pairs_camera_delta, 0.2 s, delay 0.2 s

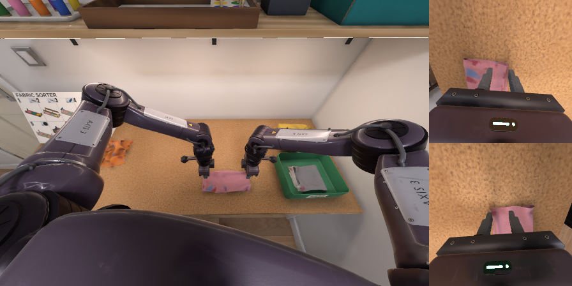R 171 154 740, 0 61 79, 0 79 -61, 36. L -45 153 740, 0 61 79, 0 -79 61, 35. Base. Camera 728, 0 -59 -81

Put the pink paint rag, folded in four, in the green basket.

R: position x=+0 y=-12 z=-22 rotation rx=+0.8 ry=+0.0 rz=+0.0 | L: position x=+0 y=-12 z=-22 rotation rx=+0.4 ry=-0.4 rz=+0.3 grip=+3 | base forward=+0 left=+0 turn_left=+0.0
